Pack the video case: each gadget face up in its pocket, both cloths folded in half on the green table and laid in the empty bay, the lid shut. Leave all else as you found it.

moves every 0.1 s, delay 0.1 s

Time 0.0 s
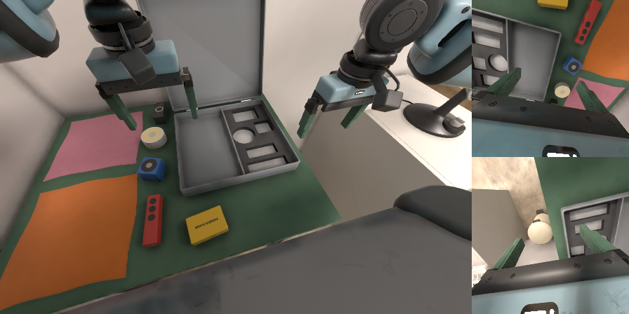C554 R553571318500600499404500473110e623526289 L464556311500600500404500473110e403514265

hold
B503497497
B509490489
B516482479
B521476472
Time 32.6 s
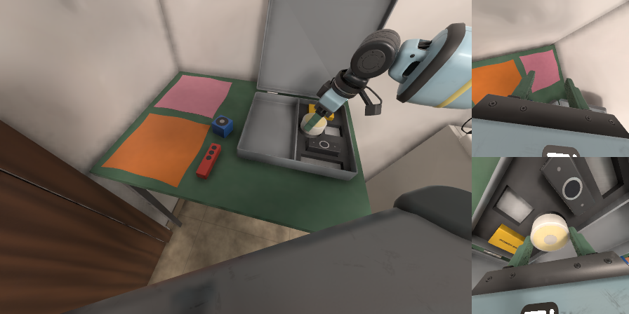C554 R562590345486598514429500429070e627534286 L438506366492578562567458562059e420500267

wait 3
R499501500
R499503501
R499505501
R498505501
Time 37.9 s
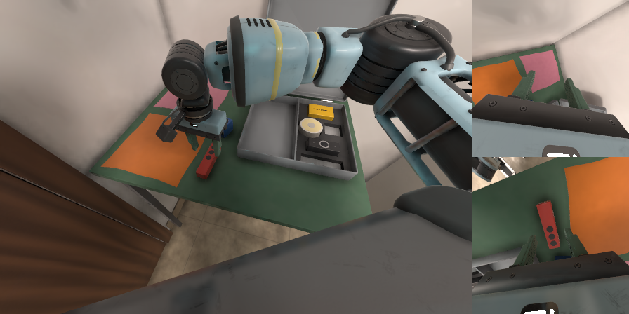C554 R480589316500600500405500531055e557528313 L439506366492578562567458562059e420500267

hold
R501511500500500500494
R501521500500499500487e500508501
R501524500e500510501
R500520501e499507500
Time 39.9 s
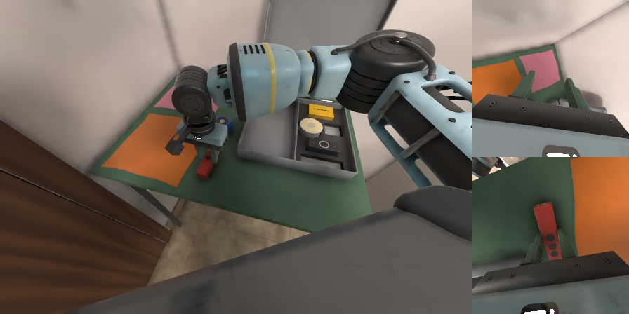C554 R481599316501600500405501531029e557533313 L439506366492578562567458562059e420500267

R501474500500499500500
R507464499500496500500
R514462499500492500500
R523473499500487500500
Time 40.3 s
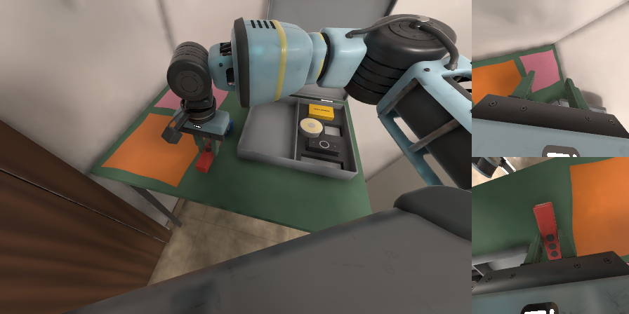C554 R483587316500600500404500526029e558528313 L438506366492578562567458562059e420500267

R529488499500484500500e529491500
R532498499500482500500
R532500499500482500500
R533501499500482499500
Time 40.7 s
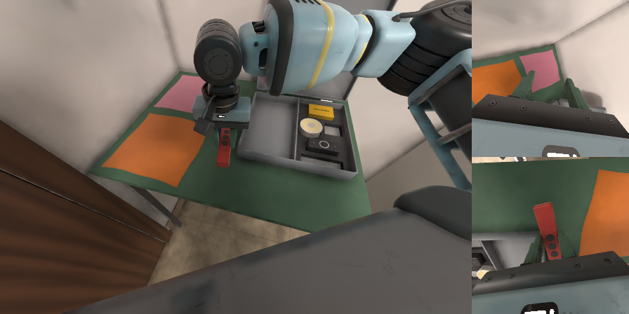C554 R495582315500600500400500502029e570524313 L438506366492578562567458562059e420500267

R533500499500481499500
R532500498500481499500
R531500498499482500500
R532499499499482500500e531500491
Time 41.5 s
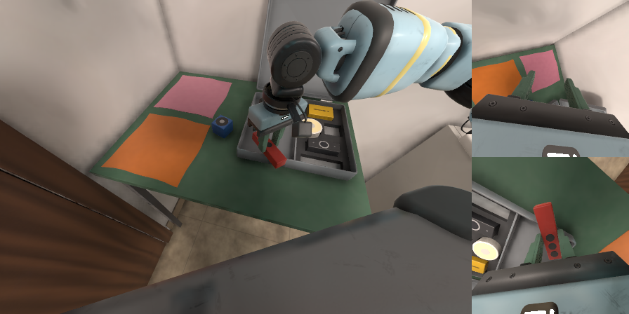C554 R523582314500600500414500449029e598527307 L438506366492578562567458562059e420500267

R532500499500482500500
R532500499500482499500
R532500499500482499500
R532500499500481500500e528501480
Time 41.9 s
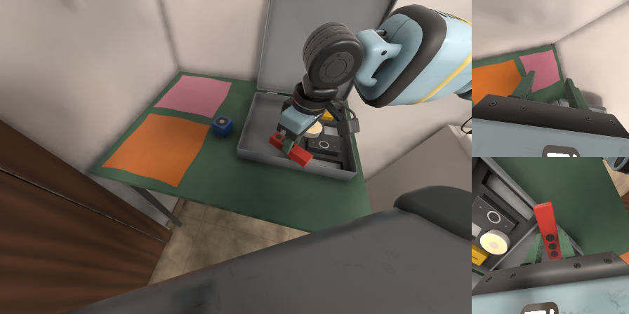C554 R537582314500600500431500428029e611530300 L438506366492578562567458562059e420500267

R532500499500481500500
R532499498500482500500
R532500498500482499500
R532505499500482499500
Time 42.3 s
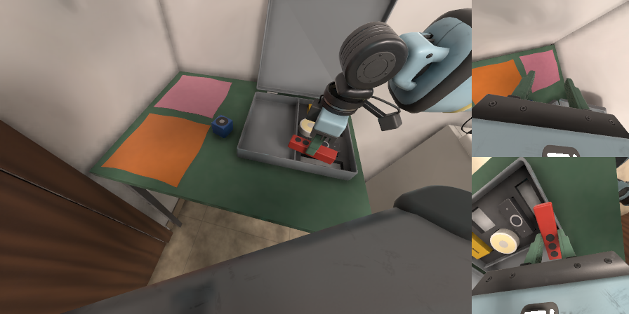C554 R551582313500600500453500411029e623531290 L438506366492578562567458562059e420500267

R529511500500483500500
R520518500500488500500
R510521499500494500500
R504514500
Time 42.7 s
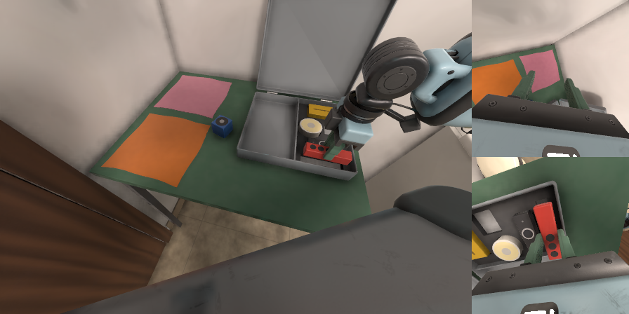C554 R562588313500600500473500404029e631534281 L438506366492578562567458562059e420500267

R501505500
hold
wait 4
R500501501500499500500
R499503501
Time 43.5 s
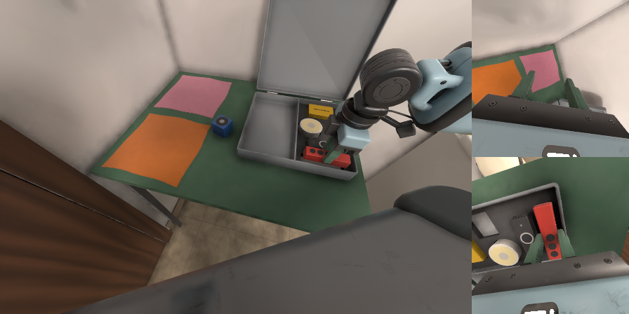C554 R562590313500600500474500404029e632535280 L438506366492578562567458562059e420500267

R498504501500499500500
R499504501
R500505501
R500505500
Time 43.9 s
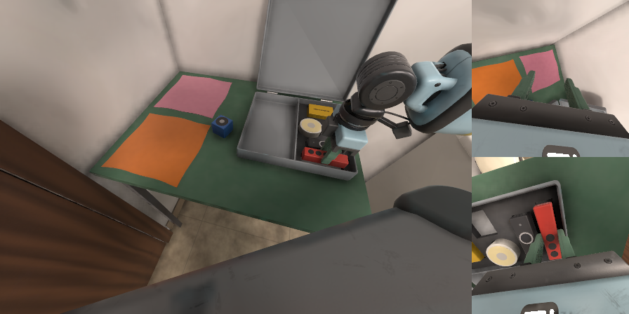C554 R562592313500600500475500403029e632536281 L438506366492578562567458562059e420500267

R500505500
R500505500
R500506500
R500507500
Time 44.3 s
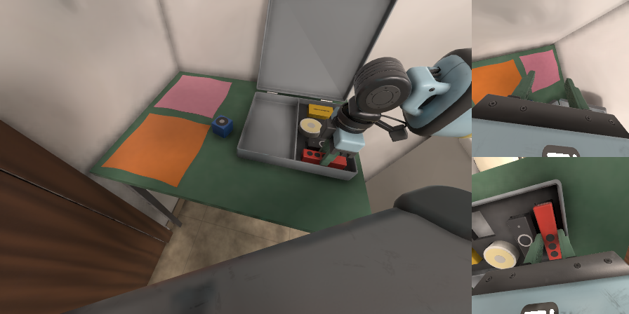C554 R562594313500600500475500403029e632536281 L439506366492578562567458562059e420500267

R500499500
hold
hold
hold
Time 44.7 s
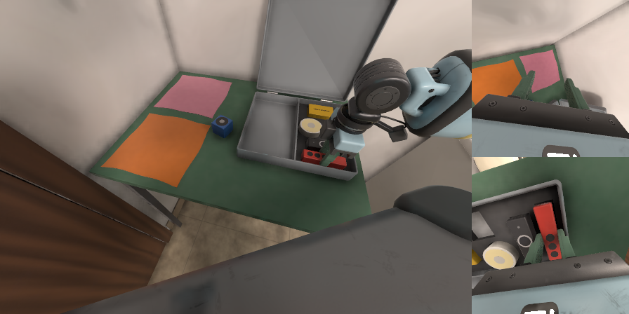C554 R562594313500600500475500403029e632537281 L438506366492578562567458562059e420500267

hold
hold
R500493500
R500486500
R500489500
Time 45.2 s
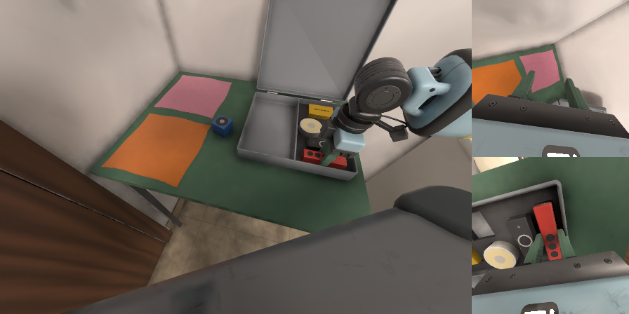C554 R562593313500600500475500403029e632536281 L438506366492578562567458562059e420500267

R500496500
hold
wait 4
R500501500
R501503500
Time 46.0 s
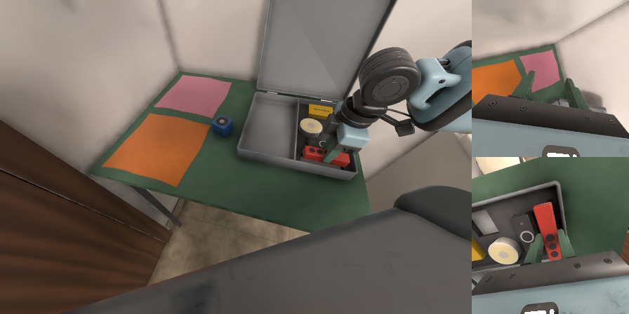C554 R562590313500600500475500403029e632536281 L438506366492578562567458562059e420500267

R502505500
R501505500
R500505500
R500506500
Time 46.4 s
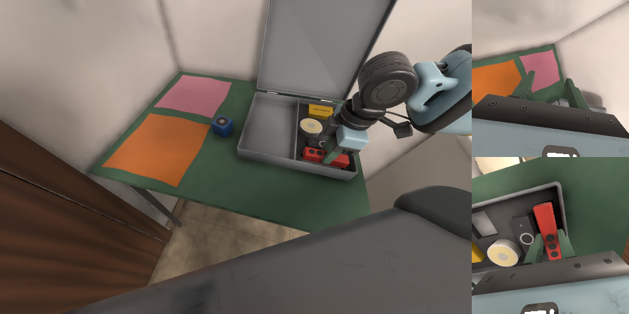C554 R562592313500600500475500403029e632536281 L438506366492578562567458562059e420500267

R500506500
R500505500
R500506501
R500506501
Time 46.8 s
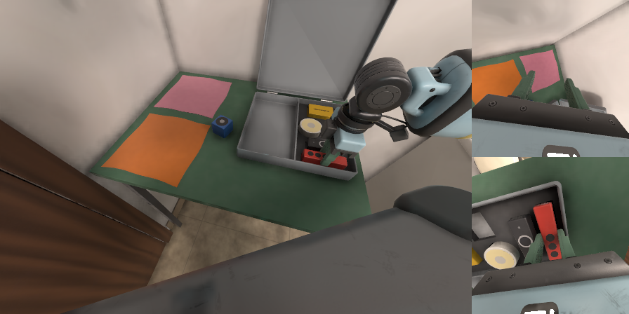C554 R562594313500600500475500403029e632537281 L438506366492578562567458562059e420500267

R501505501
R501505501
R500504501
R500502501
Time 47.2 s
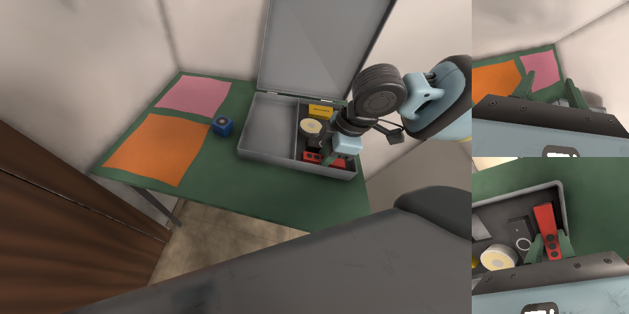C554 R563597313500600500475499403029e632538281 L438506366492578562567458562059e420500268

R500500501
hold
hold
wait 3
R500500501500500500510
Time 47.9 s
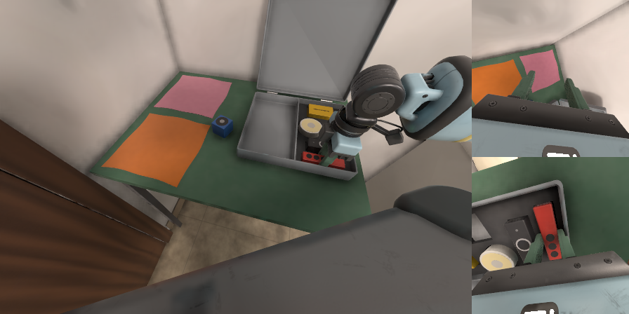C554 R562597313500600499475500403029e632538281 L438506366492578562567458562059e420500268

R500500501500500500507
hold
hold
R500492499
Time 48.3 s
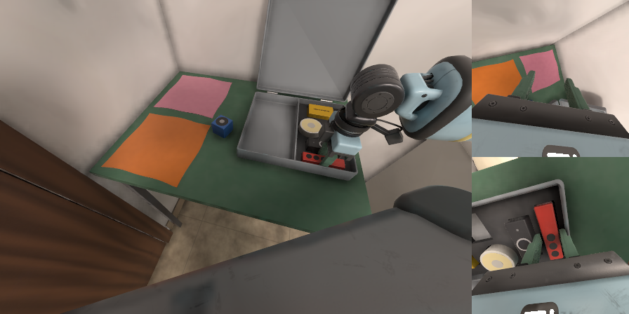C554 R562597313500600499475500403036e632538281 L438506366492578562567458562059e420500267

R500479499
R495470502501501500503
R485466507500502500500
R472473514500504500505
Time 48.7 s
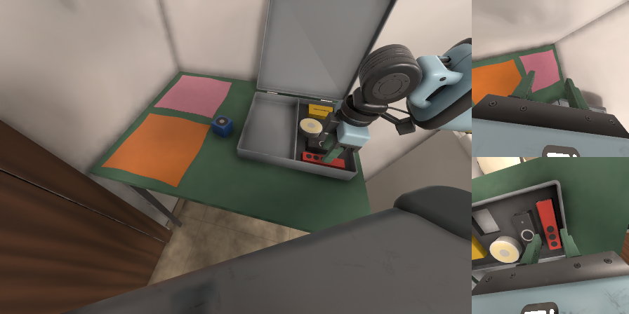C554 R561587314500600500474500403039e631536282 L438506366492578562567458562059e420500268

R459487520500505500500
R451497524500506500506e457493539
R449500525500507500500e452493537
R449500525500507500507e452495532
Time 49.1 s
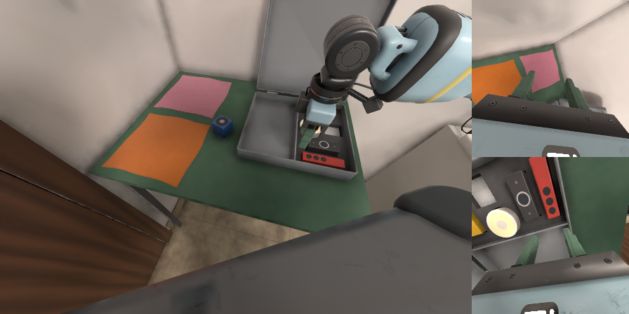C554 R543582323500600500467500406050e617533295 L438506366492578562567458562059e420500267

R449500524500507500500e450496528
R449499524501507501506
R449500525501507501500
R450500525501506500506
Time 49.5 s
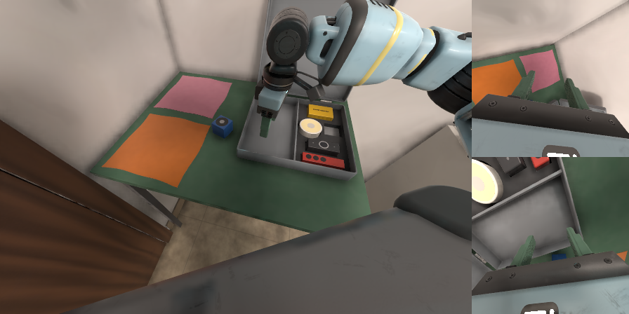C554 R521582333500600500457500410063e596531308 L438506366492578562567458562059e420500268

R450500525501506500500
R450500525501507501505
R451501525501507501500e445497504
R460506521501505500500
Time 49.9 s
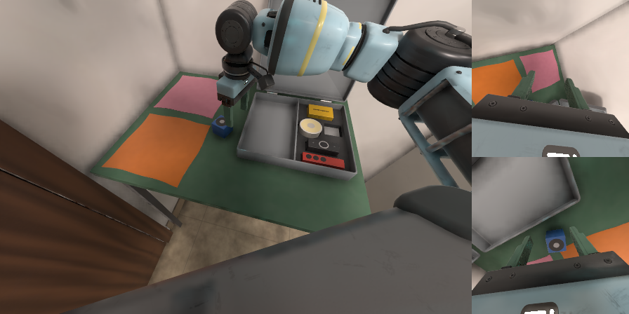C554 R499582344500600500448500415074e572531314 L438506366492578562567458562059e420500267

R474514514501503500500
R488517507
R497509503501501501500
R501502501500501501503
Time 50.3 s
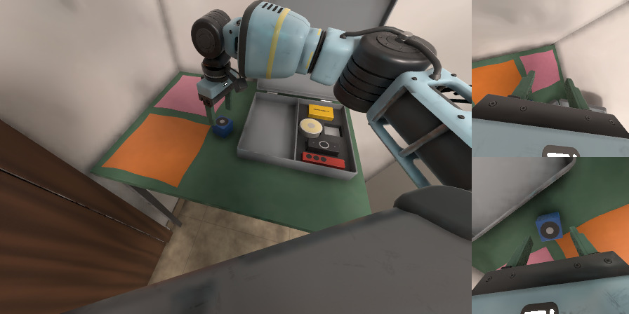C554 R489587349500600500445500417074e557533313 L438506366492578562567458562059e420500267

R501500500500500500500
hold
hold
hold
hold
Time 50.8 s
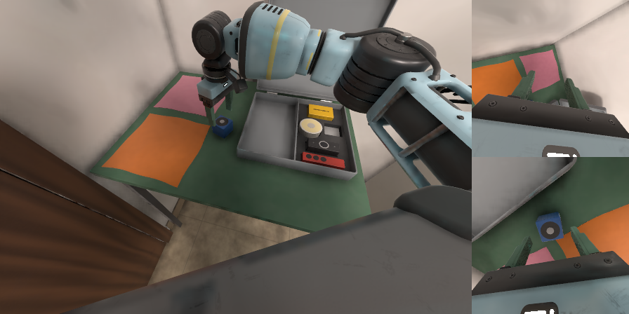C554 R489587349500600500444501417077e557533313 L438506366492578562567458562059e420500267

R500509500500501500491
R500518501500501500487
R500523501
R500519501
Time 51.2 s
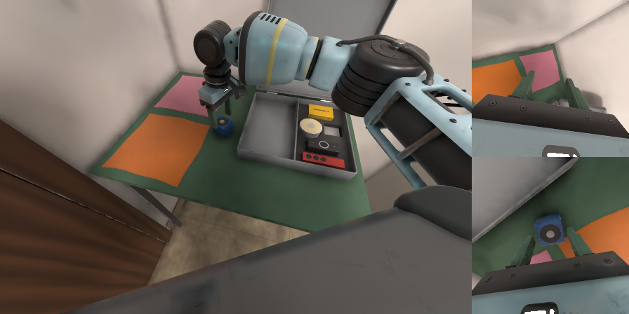C554 R489592349500600500444501417064e557535314 L438506366492578562567458562059e420500267

R500512500
hold
hold
R500500500500500500481
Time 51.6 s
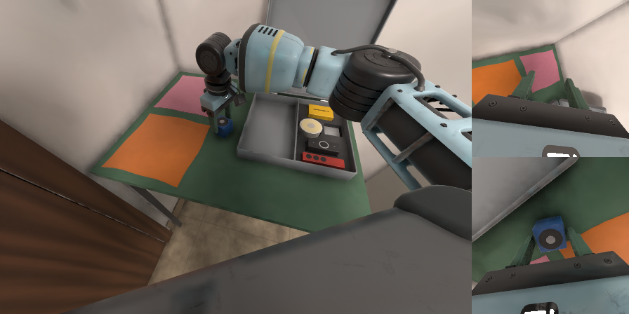C554 R489597349500600500444501417064e557538314 L438506366492578562567458562059e420500267

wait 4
R500500500500500500493
hold
R500500500500500500504
hold
hold
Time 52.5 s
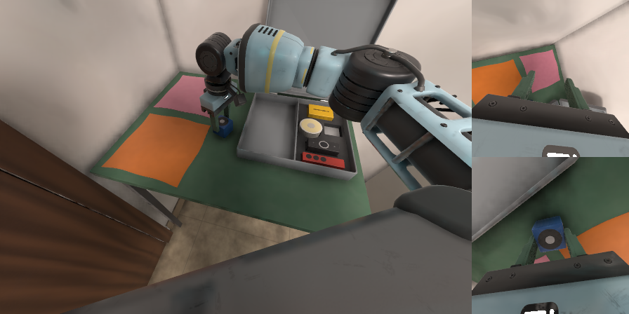C554 R489597349500600500444500417052e557538314 L438506366492578562567458562059e420500267

hold
R500487500
R503473499
R514465499500499500500e516479500
R528467498500497500500
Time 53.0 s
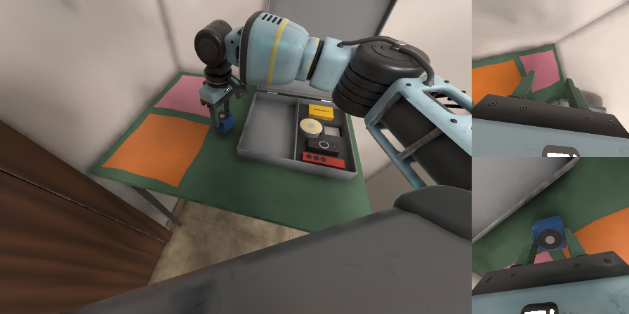C554 R490589349500600500444500417052e558536314 L438506366492578562567458562059e420500267

R542479499500495500500
R551493499500495500500
R555500498499495500500
R555500498499494500500e551501490
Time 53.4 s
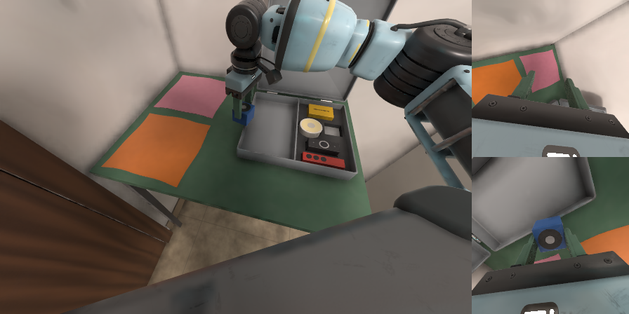C554 R509582349500600501449501414052e574531313 L438506366492578562567458562059e420500267

R555500498500494499500e549500487
R555500498500494499500e545499485
R555500499500494500500
R555499499500495500500
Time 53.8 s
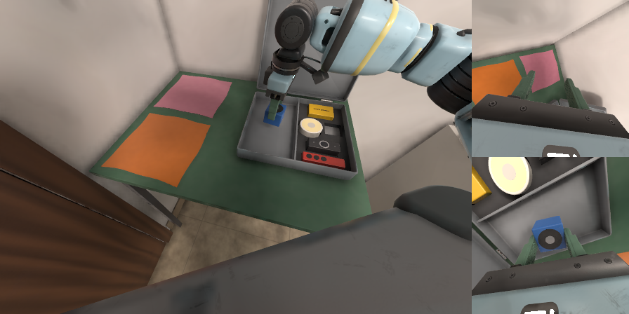C554 R533582348500600501458501409052e596531308 L439506366492578562567458561059e420500267

R555500498499495499500
R555499498500494499500
R554500499500494500500e536501474
R555500499500495500500e532500474
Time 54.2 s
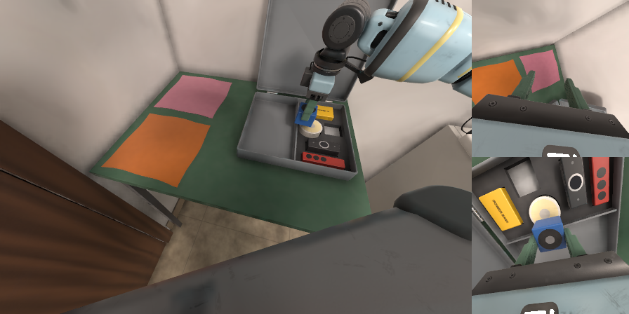C554 R557582347500600501466501406052e613533299 L438506366492578562567458562059e420500267

R554501498500495500500e529502474
R550504498500495500500e524503477
R535512499500496499500
R518517500
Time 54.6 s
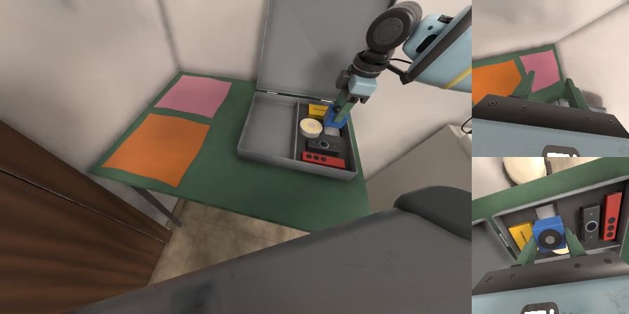C554 R579583346499600501473500404052e626533287 L438506366492578562567458562059e420500267

R506513500
R501505500500500500500
hold
hold
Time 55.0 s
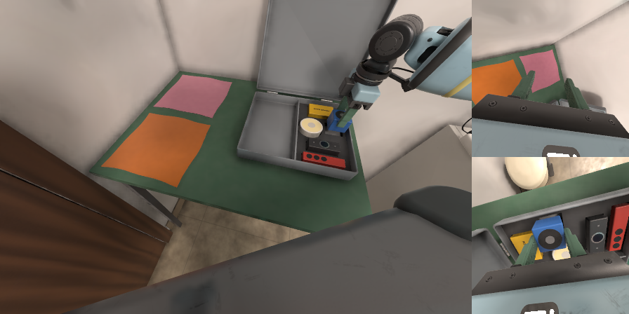C554 R582588346500600501474501403052e628535285 L439506365492578562567458562059e420500267

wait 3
R500501500
R499503500500499500500
R499504499
R499504499500499500500
R499505499
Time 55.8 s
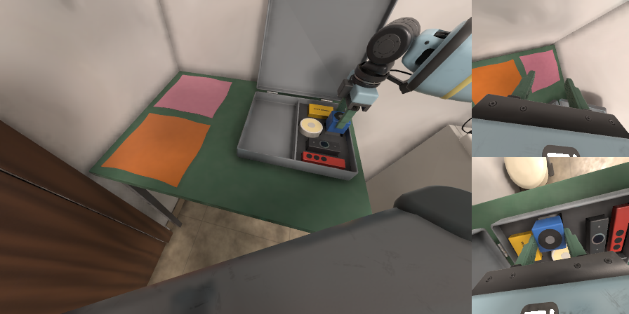C554 R582589346500600501475501403052e628535285 L439506365492578562567458562059e421500267

R500505499
R500505500
R500505500
R500506500
